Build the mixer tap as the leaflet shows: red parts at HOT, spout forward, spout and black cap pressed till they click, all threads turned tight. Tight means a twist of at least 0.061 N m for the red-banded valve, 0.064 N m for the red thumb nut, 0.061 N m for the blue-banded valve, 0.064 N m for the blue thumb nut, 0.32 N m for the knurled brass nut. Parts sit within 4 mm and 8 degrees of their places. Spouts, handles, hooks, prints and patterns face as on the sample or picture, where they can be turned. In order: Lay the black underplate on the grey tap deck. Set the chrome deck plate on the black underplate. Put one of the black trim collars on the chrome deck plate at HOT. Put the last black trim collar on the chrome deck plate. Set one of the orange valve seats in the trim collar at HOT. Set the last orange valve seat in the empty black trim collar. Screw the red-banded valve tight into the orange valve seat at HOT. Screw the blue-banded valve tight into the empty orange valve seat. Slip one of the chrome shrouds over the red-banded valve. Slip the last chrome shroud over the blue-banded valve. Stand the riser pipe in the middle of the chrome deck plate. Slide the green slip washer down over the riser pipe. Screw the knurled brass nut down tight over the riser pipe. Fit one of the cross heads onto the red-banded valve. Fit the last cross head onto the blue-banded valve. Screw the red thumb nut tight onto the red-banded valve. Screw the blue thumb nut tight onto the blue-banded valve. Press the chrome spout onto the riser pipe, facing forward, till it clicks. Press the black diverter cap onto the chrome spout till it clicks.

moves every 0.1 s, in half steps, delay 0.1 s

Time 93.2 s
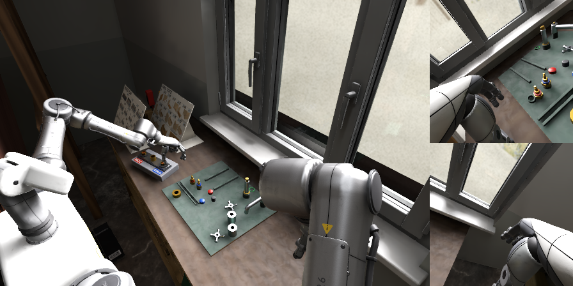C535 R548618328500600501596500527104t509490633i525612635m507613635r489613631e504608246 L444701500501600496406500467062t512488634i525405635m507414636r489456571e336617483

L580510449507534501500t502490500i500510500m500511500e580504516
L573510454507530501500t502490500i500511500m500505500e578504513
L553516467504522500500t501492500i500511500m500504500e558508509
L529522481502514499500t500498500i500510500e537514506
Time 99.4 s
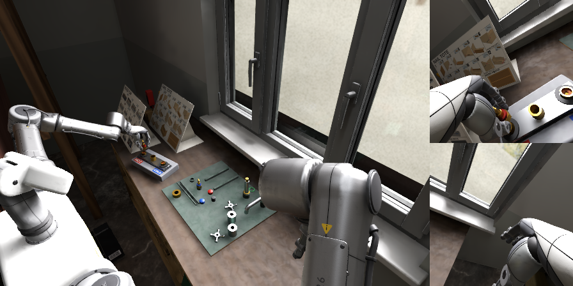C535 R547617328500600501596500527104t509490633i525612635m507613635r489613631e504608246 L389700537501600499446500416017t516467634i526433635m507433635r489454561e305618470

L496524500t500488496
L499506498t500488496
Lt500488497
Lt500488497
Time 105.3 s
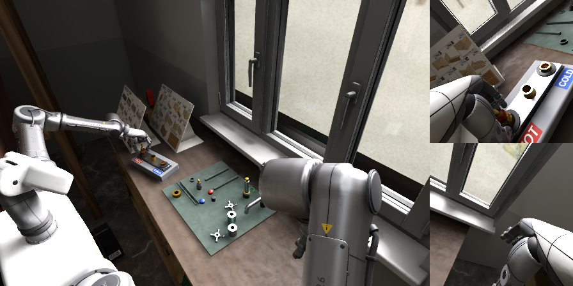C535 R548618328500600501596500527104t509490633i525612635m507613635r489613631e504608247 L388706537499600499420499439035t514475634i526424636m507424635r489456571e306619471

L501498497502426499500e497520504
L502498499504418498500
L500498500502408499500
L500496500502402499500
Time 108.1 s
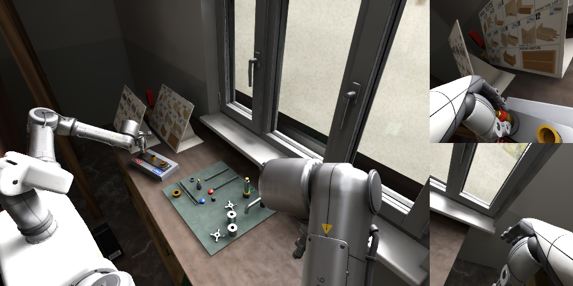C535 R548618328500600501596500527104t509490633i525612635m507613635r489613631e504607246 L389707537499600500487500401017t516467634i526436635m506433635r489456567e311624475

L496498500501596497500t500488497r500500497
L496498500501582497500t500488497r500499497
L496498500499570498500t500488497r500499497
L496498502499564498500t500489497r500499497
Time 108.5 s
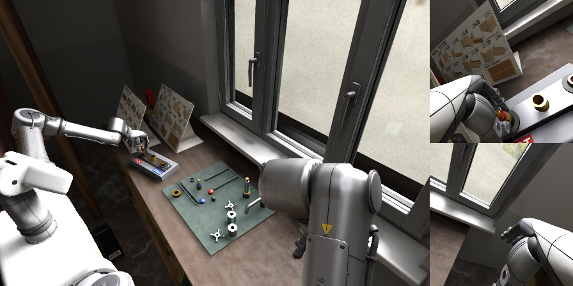C535 R548618328500600501596500527104t509490633i525612635m507613635r489613631e504607246 L389707537499600500435499424017t516467634i526436635m507433635r489455563e306621471

L496498502499560498500t500489497r500499498
L496498502500560500500t500489497r500499498
L497498504500560500500t500489497r500499499
L497498504500568500500t500489497e527528522
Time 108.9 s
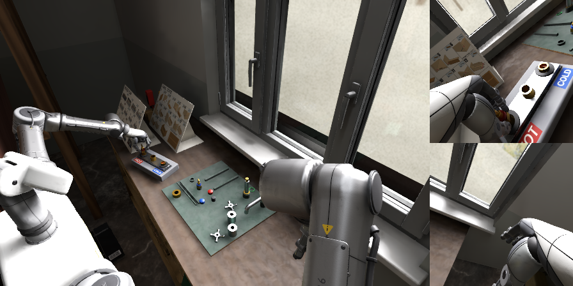C535 R548618328500600501596500527104t509490633i525612635m507613635r489613631e504607246 L389707537499600500406499466017t516467634i526436635m507433635r489454560e309621473

L499498503500580500500t500489497
L499498503499590498500t500489497
L501498502497596499500t499489497
L501498502497600499500t499489497
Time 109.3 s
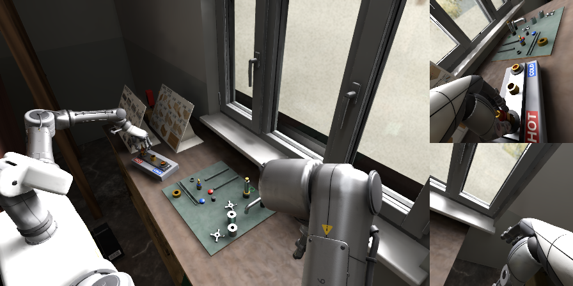C535 R547617328500600501596500527104t509490633i525612635m507613635r489613631e504608247 L388707537500600501405499531017t516467634i526435635m507433635r489454560e319630480

L501498502498600501500t499489497e604546542
L503498501500602500500t499489497
L502498499500600500500t499489497e615526530
L502498499498578501500t499489497
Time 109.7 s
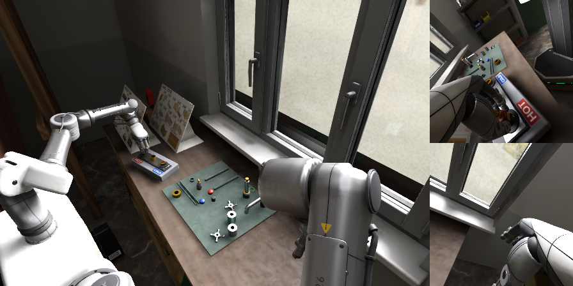C535 R547618328500600501596500527104t509490633i525612635m507613635r489613631e504608247 L388707537501600501444500583017t516467634i526435635m507432635r489454560e340638487

L504496498499538503500t499489497
Lt499489497
Lt499489497
Lt499489497
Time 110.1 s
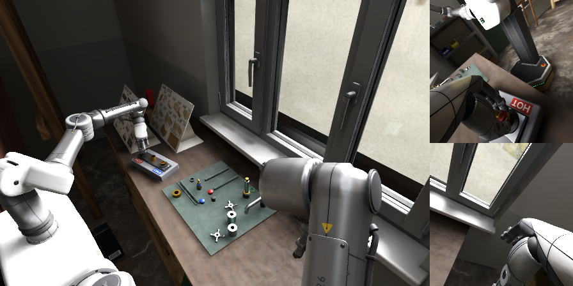C535 R547617328500600501596500527104t509490633i525612635m507613635r489613631e504608246 L388707537500600500467500594017t516467634i526435635m507432635r489454560e345639488

L499498498t499489497
Lt499489497
Lt498489497
Lt498489497
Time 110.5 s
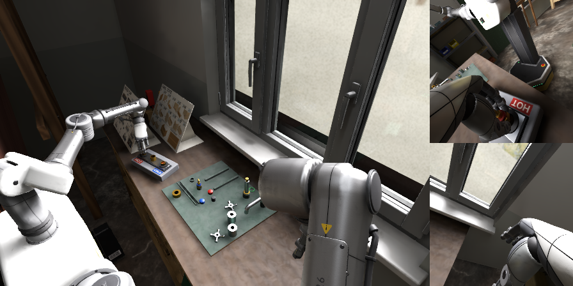C535 R548618328500600501596500527104t509490633i525612635m507613635r489613631e504608246 L388707537500600500467500594017t516467634i526435635m507432635r489454560e345639488

L501498497500502500500t499494498i499503499m500504499
L505498497500504500500t500499500i500501500m500501500
L505496497500506500500t500501500i500499500m500499500
hold
L504498498500494500500i500499500m500499500
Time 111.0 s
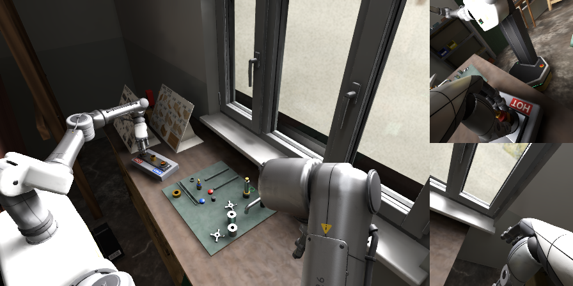C535 R547617328500600501596500527104t509490633i525612635m507613635r489613631e504608246 L388707537500600500470500595020t515469634i526434636m507431636r489454560e346639488

L504498498500474500500t500501500i500499500m500498500
L501498497500450500500t500503500i500496500m500496500
L499498498499424498500t499507499i500490499m500493499r500502504
L497498499501408497500t499507499i499489499m500494500r500501506e410468476
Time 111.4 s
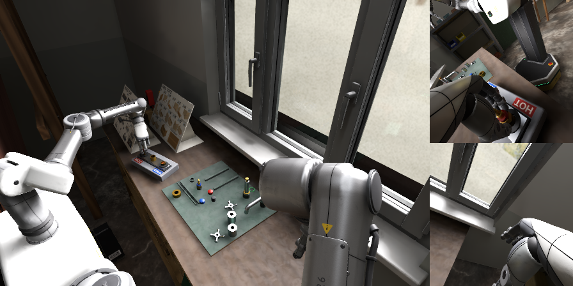C535 R548618328500600501596500527104t509490633i525612635m507613635r489613631e504608246 L389707537499600500446499584026t515471634i526430636m507428635r489454560e336637486

L496496497502402499500t499503500i499494500r500501506
L498496496501400497500i499499500r500501506
L498498496501400497500r500501505
L497498499501406497500t500499500i500501500
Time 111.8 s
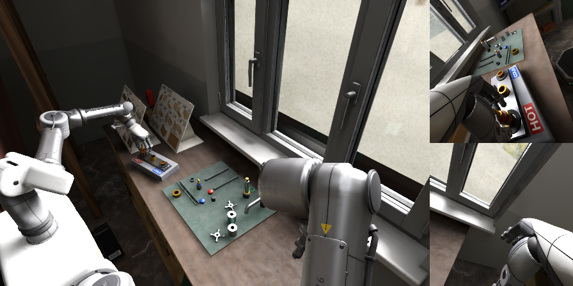C535 R547617328500600501596500527104t509490633i525612635m507613635r489613631e504608247 L389707537499600500401499517036t514476634i525423635m507424635r489456569e317628479

L497498499501416497500e455458469
L497498499502426499500
L498498496502432499500
L500498496501438497500
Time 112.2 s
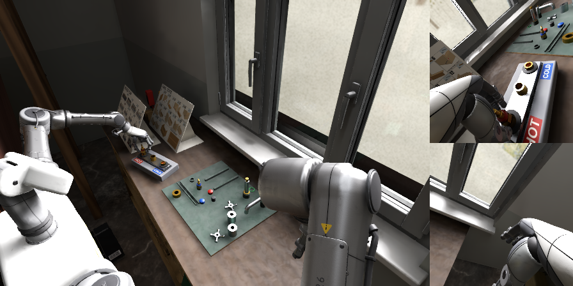C535 R548618328500600501596500527104t509490633i525612635m507613635r489613631e504608247 L389707538498600499406498465036t514475634i525423635m507424635r489456571e308621472

L501498497503440496500
L499500498502438499500
L501498497502432499500
L499498498502424499500
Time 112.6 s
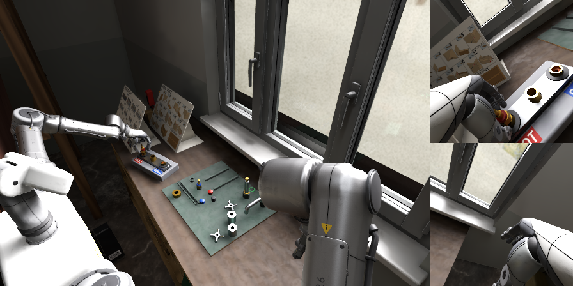C535 R547617328500600501596500527104t509490633i525612635m507613635r489613631e504608247 L389707537499600499432499426036t514475634i525423635m507424635r489456571e305621471

L500498500502416499500e524508517
L500498500502408499500
L500498500503402501500
L499500498501400502500
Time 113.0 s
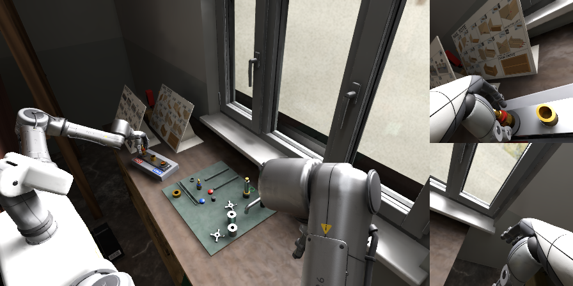C535 R548618328500600501596500527104t509490633i525612635m507613635r489613631e504608247 L389706537501600500491500400036t514475634i525423635m507424635r489456571e312624475

L499498498498400501500
L499498498499402503500e584514539
L499498498499402503500
L499498498499400503500
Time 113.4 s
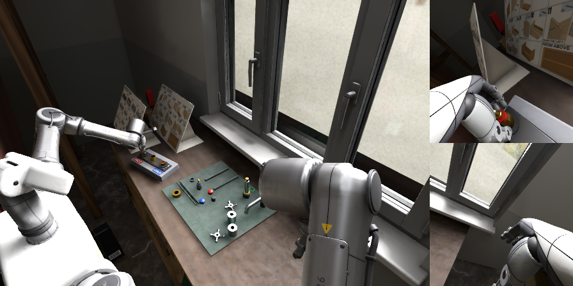C535 R548617328500600501596500527104t509490633i525612635m507613635r489613631e504608247 L389706538501600501561500421036t514475634i525423635m507424635r489456571e328627483

L500500496497426504500
L500498496497466504500
L498498496
hold
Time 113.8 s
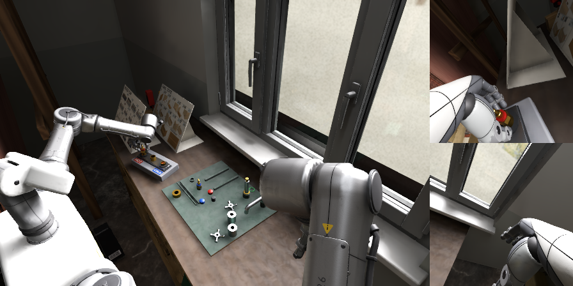C535 R548618328500600501596500527104t509490633i525612635m507613635r489613631e504608246 L389706537500600500589500454036t514475634i525423635m507424635r489456571e336630486

hold
hold
hold
L497500499
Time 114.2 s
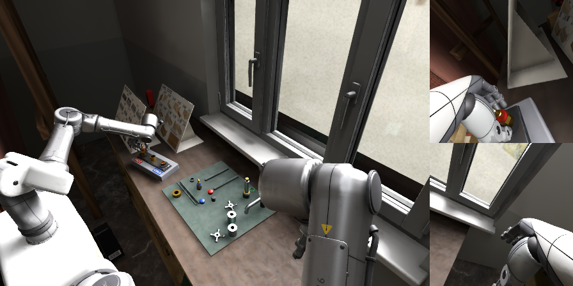C535 R548618328500600501596500527104t509490633i525612635m507613635r489613631e504608246 L389707537500600500589500454036t514475634i525423635m507424635r489456571e336630486

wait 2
L497498499
hold
Lt500498500i500501500m500502500
Lt501495500i500504500m500505500
L497498499502502499500i500504500m500505500
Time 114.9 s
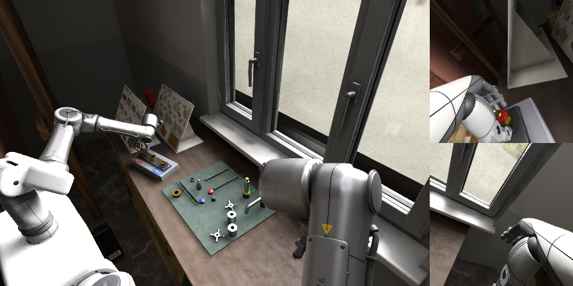C535 R548618328500600501596500527104t509490633i525612635m507613635r489613631e504608246 L389707537500600500589500454034t514474634i525424635m507425635r489456571e336630486

L497498499500506500500t501496500i500504500m500505500
L499498498500510500500t501496500i500504500m500505500
L499498498500514500500i500504500m500505500e496490497
L497500499500528500500t500501500i500504500m500505500
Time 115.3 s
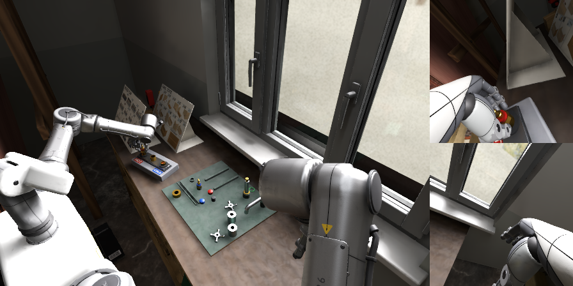C535 R548618328500600501596500527104t509490633i525612635m507613635r489613631e504608247 L389707537500600500585500448022t515470634i525430635m507432636r489456571e335629485

L498498501499558498500i500504500m500501500
L498498501499586498500i500504500
L499498498501598497500i500504500
L499500498501600497500i500505500
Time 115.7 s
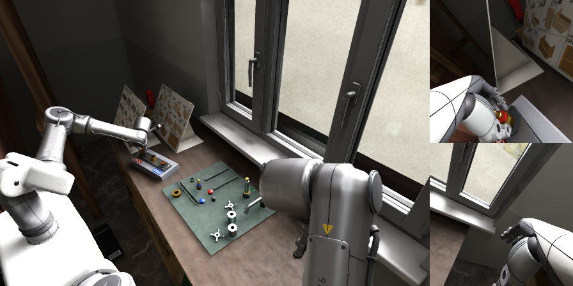C535 R548618328500600501596500527104t509490633i525612635m507613635r489613631e504608247 L389707538499600500552500414022t515471634i525434635m507433636r489456571e322626480

L499498498501600497500t500496499i500501499m500502499
L501498497501600497500t501492498i499502498m500505498r500500499e439478463
L499498498499600498500t501488497i499504498m500506497r500500497
L499498498499598498500t501489498i499506499m500506498
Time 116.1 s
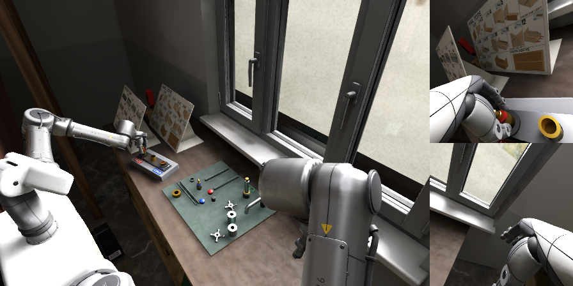C535 R547617328500600501596500527104t509490633i525612635m507613635r489613631e504608247 L389707537499600500470499405019t515469634i525434635m507434635r489456569e309622473

L499496498501584497500t500490498r500500497
L497496499501570497500t500490498i499506498r500500497
L497498499499564498500t500490498r500500497
L497498499499560498500t500490498r500500497
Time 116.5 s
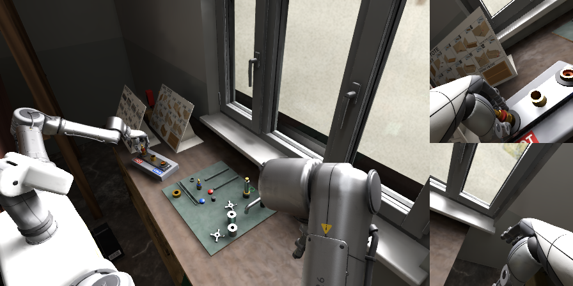C535 R548618328500600501596500527104t509490633i525612635m507613635r489613631e504608247 L389707537499600500423500436018t515468634i526434635m507434635r489456565e306620471

L497498499499558498500t500491498r500499497
L498498501500558500500t500491498r500499497
L500498500498568501500t500491498r500499497e530524523
L499498498498580501500t500492498r500499498
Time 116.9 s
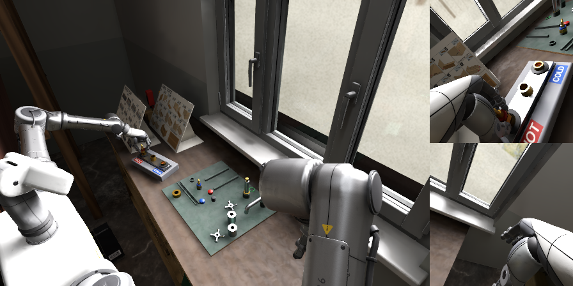C535 R548618328500600501596500527104t509490633i525612635m507613635r489613631e504608247 L388707538499600501404500471017t516468634i526434635m507434635r489455562e310622474

L499498498497590499500t500491498
L501496497497598499500t500492498r500499499
L501496497498600501500t500492498
L499498498498600501500t500492498
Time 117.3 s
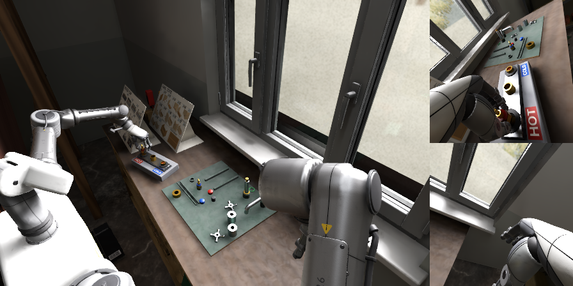C535 R547618328500600501596500527104t509490633i525612635m507613635r489613631e504608247 L389707538500600501412500547017t516468634i526433635m507435635r489454560e324632482

L499498498498600501500t500492498
L498498496499600503500t499492498e614534531
L499496498499580503500t499492498
L499496498497542504500t499492498
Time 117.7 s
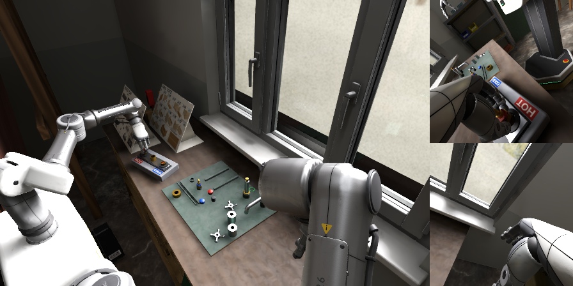C535 R548618328500600501596500527104t509490633i525612635m507613635r489613631e504608247 L389707537501600501457500591017t516468634i526433635m507435635r489454560e343639488

Lt499492498e530500503
Lt499492498
Lt499493498
Lt499492498
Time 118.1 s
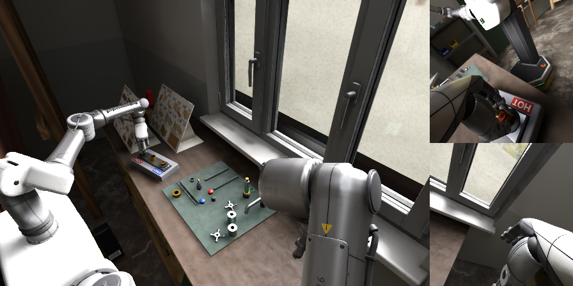C535 R547617328500600501596500527104t509490633i525612635m507613635r489613631e504608246 L389707537500600500467500595017t516468634i526433635m507435635r489454560e346639488

Lt500495499i499504499m500503499
L499496498500504500500t500499500i500501500m500501500
L498498496500506500500t500501500i500499500m500499500
L498498496
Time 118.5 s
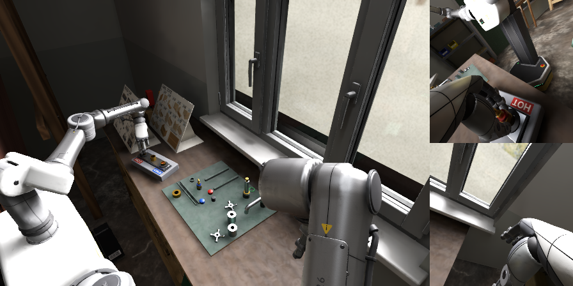C535 R548618328500600501596500527104t509490633i525612635m507613635r489613631e504608246 L389707537500600500470500595019t515469634i526433636m507434636r489454560e347639488

L499498498500492500500t500501500i500499500m500499500
L499498498500472500500i500498500m500498500
L496498497500448500500t499504500i500495500m500495500
L497498499502424499500t499507500i500492500m500491500r500502505
